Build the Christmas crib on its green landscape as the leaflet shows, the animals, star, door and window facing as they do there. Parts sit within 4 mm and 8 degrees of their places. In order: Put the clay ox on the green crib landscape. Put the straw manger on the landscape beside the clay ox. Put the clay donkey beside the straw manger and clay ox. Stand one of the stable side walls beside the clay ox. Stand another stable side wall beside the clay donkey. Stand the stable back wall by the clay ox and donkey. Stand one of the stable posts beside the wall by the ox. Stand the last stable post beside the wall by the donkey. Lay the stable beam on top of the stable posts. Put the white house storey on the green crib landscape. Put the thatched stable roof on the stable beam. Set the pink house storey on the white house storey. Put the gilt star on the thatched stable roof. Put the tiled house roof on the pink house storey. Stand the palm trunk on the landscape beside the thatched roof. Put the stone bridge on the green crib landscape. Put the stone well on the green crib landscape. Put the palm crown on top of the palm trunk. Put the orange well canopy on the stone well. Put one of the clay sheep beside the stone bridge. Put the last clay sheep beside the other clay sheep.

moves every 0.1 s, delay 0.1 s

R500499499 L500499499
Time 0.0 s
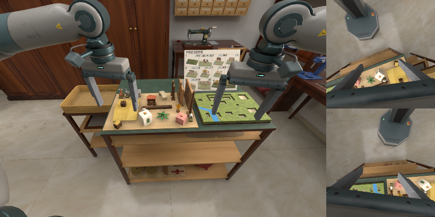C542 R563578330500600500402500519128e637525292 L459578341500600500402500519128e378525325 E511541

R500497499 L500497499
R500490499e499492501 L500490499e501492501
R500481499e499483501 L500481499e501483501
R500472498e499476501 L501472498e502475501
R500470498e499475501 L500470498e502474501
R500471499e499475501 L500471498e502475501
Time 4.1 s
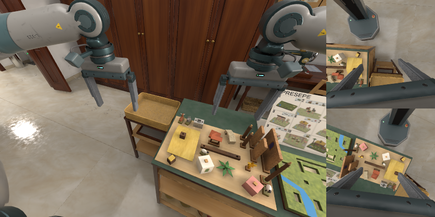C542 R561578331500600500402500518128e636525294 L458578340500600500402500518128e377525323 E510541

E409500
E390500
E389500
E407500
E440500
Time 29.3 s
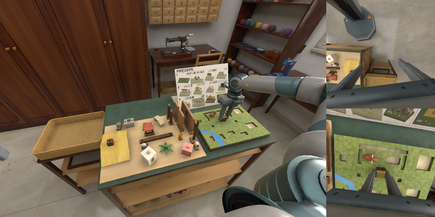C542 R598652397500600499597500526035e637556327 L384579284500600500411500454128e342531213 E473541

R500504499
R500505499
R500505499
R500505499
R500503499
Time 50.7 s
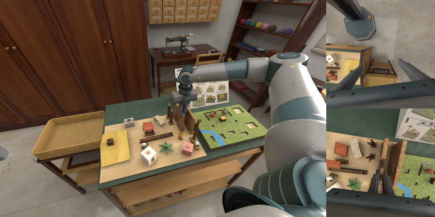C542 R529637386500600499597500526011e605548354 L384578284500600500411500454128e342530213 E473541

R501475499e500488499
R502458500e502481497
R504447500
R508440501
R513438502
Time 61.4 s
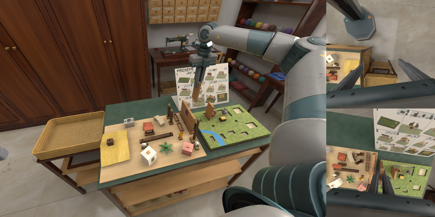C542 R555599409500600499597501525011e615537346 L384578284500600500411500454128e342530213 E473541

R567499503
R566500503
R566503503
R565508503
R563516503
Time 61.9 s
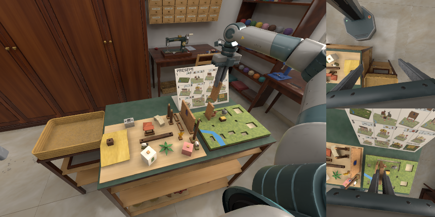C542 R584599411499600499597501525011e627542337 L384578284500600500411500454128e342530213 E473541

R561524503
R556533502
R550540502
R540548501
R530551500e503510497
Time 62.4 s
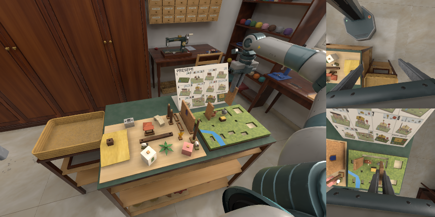C542 R609613413500600499597501525011e633548331 L384578284500600500411500454128e342530213 E473541

R518547500
R510536500
R503521499
R501509498
hold
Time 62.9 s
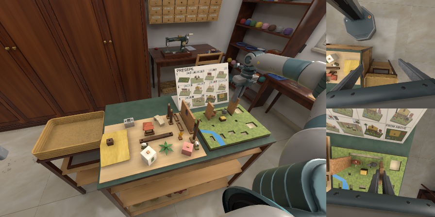C542 R616630413500600499597500525011e633551331 L384578284500600500411500454128e342530213 E473541

hold
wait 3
R499498499
R498498499
hold
hold
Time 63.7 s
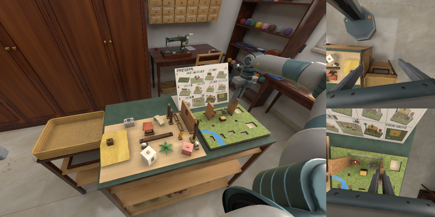C542 R615630413500600499597500525011e633551331 L384578284500600500411500454128e342530213 E473541

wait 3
R500500498
R500501498
R500502498
R500503499
R500503499
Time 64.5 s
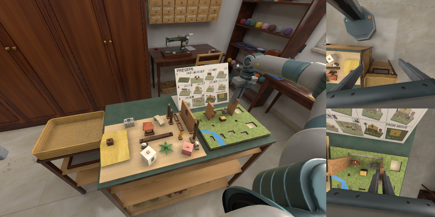C542 R615631413500600499597500525011e633551331 L384578284500600500411500454128e342530213 E473541

R499504499
R499504499
R499505499
R500505499
hold
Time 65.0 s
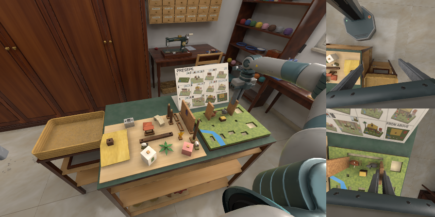C542 R615634413500600499597500525011e633551332 L384578284500600500411500454128e342530213 E473541

R500501498
hold
hold
hold
R500499499500500500510
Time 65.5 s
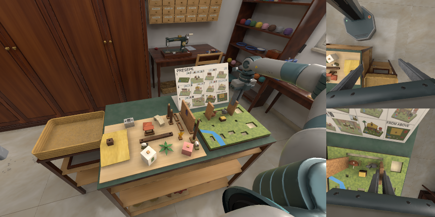C542 R615635413500600499597500525011e633552331 L384578284500600500411500454128e342530213 E473541

R500499499500500500508
hold
hold
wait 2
R499487499
R499474499
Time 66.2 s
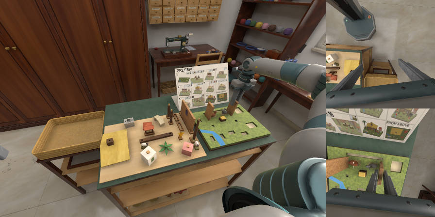C542 R616635413500600499597500525019e633551331 L384578284500600500411500454128e342530213 E473541

R496457498
R492446496
R482442494499500499500
R471444491498500499507
R459451489497500499500e488481512
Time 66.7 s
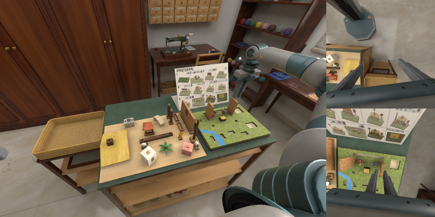C542 R612615412500600499597500525020e633548331 L384578284500600500411500454128e342530213 E473541

R451458487496500499500e485480514
R445467486496500499500e482481517
R442474485495500499500e480486518
R439482484495499499500e476487522
R437489484495499499500e475488521
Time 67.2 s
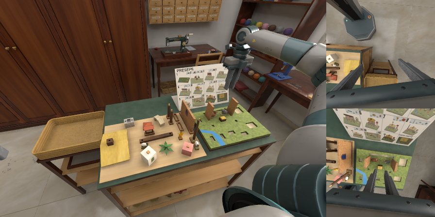C542 R590600407502600494597500525026e627541337 L384578284500600500411500454128e342530213 E473541

R436497483496500499500
R437503483496500500500
R438510484496500500500
R439516484496500500500
R442524485496500500500
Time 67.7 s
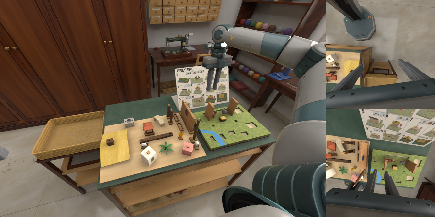C542 R562601401504599488597499526026e615538346 L384578284500600500411500454128e342530213 E473541

R446532486496500500500e467502522
R454540488497500500500
R463545490498500500500
R476542492
R487535495
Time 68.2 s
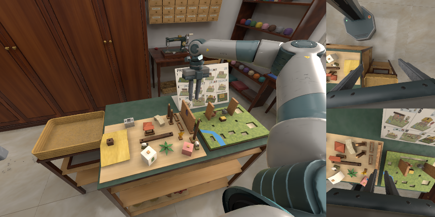C542 R542617396505598483597499526026e604541354 L384578284500600500411500454128e342530213 E473541

R495521498500500501500
hold
R500501499
hold
hold
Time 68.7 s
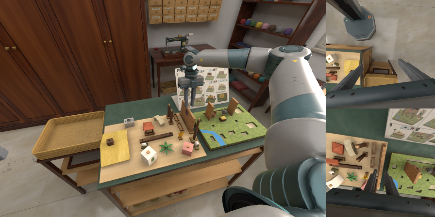C542 R539624395505598483597500526026e603543355 L384578284500600500411500454128e342530213 E473541

hold
hold
R501500499
hold
hold
R501499499
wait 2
R500508500
R500517500
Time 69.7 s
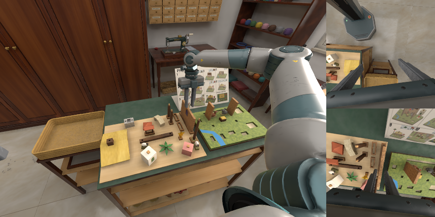C542 R539624395504598483597500526026e603544355 L384578284500600500411500454128e342530213 E473541

R500524499
R501525499
R501523499
R501518499
R500511499
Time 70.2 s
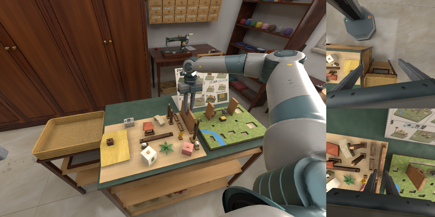C542 R540634395505598482597500526026e602548356 L384578284500600500411500454128e342530213 E473541

hold
hold
hold
R500499498500500500474
hold
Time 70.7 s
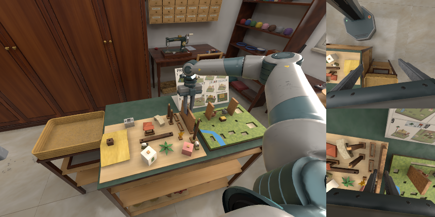C542 R539637395504598483597500526025e602549356 L384578284500600500411500454128e342530213 E473541

hold
R501499499
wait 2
R500487499e497492501
R501473499500499500500
R503455501500497500500
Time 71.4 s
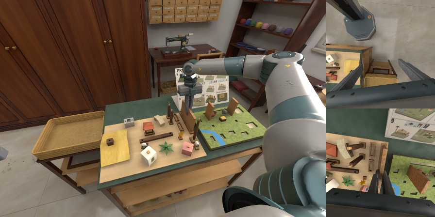C542 R539633395504598483597500526011e602546355 L384578284500600500411500454128e342530213 E473541

R508443502500494500500
R514438504500489499500
R520438506500484499500
R525446508500480499500
R527454509500478500500e504482495
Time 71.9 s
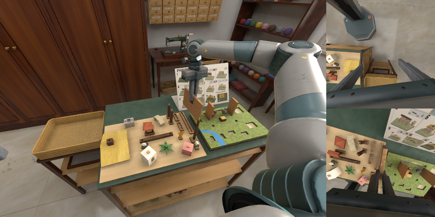C542 R546608398508598484590500543011e605538353 L384578284500600500411500454128e342530213 E473541

R529464510500477500500
R529471510500477500500
R529478510500477499500
R528482511500476499500
R528487511500476499500
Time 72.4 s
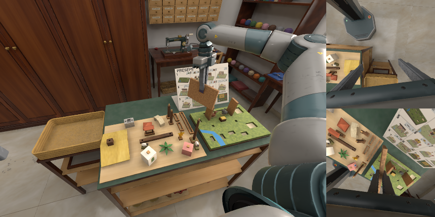C542 R558597403513598488570500572011e609534350 L384578284500600500411500454128e342530213 E473541

R528491510500477500500
R528494510500477500500
R528496510500477500500
R528498510500477499500
R528499510500477500500
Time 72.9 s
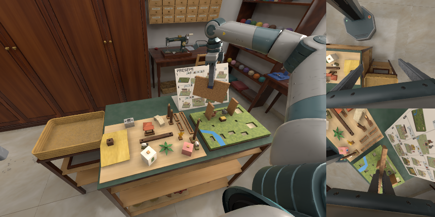C542 R570594408516598492541500591011e613535347 L384578284500600500411500454128e342530213 E473541

R528499511500477500500
R528499511500476500500
R528499510501476500500
R528498510501477499500
R527498510501477500500e509500493
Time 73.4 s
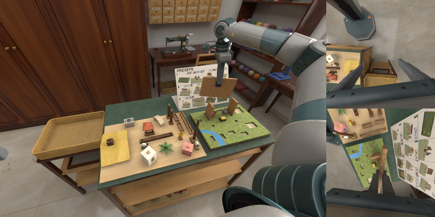C542 R583594413518598499506500600011e619537343 L384578284500600500411500454128e342530213 E473541

R526500511500477500500
R523511509500480500500
R520525507500483499500
R514543504500489499500
R507555502500493500500
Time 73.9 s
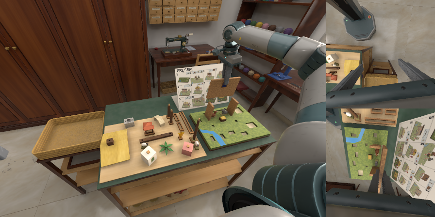C542 R592602417518598503477501597011e622540341 L384578284500600500411500454128e342530213 E473541

R504562500
R502561499
R500552499e497513504
R500540499e497509503
R499523499
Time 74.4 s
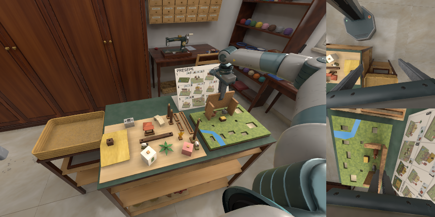C542 R593627418518598503475501597011e623548341 L384578284500600500411500454128e342530213 E473541

hold
R499501498
hold
hold
hold
hold
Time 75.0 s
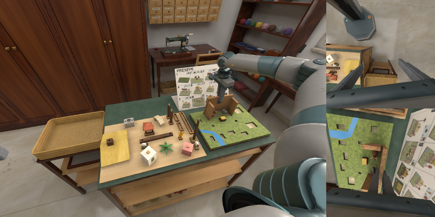C542 R593630418517598504475501597011e623548341 L384578284500600500411500454128e342530213 E473541

hold
R499498499
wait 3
R500499499501499500500
hold
R500500499
R500501499
R500502499
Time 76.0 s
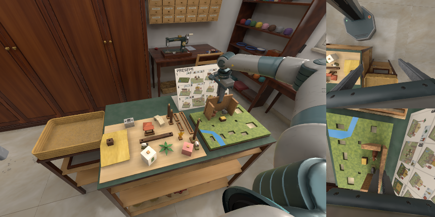C542 R593630418517598505474500597011e623548341 L384578284500600500411500454128e342530213 E473541

R500503499
R500504499
R500505499
R500505499
R500505499
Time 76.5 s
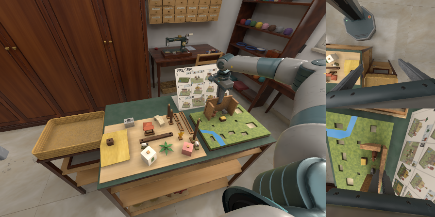C542 R593633418517598505474500597011e623549342 L384578284500600500411500454128e342530213 E473541

R500504499
hold
hold
hold
R500499498500500500510
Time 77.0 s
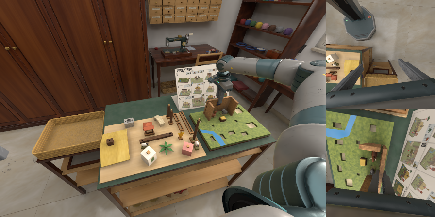C542 R593634418517598505474500597011e622550342 L384578284500600500411500454128e342530213 E473541

R500499498500500500508
hold
hold
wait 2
R499486499
R497473499
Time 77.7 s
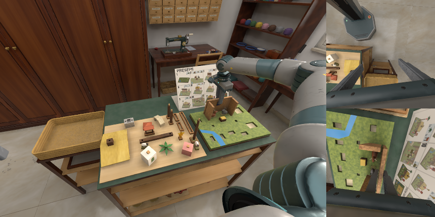C542 R593634418517598504474500597019e623549342 L384578284500600500411500454128e342530213 E473541

R487459496500500501500
R474455491
R457460486499500502500
R444470482499500503509e485486511
R437481480499500504500e481487514
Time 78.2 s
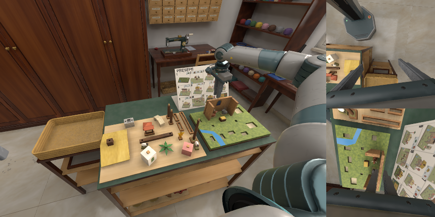C542 R580617414515599504474500597024e621545343 L384578284500600500411500454128e342530213 E473541

R434487479499500504500e478490516
R433492478498500504500e475491517
R432495478498500505500
R433498478498500505500
R433501478499500505500
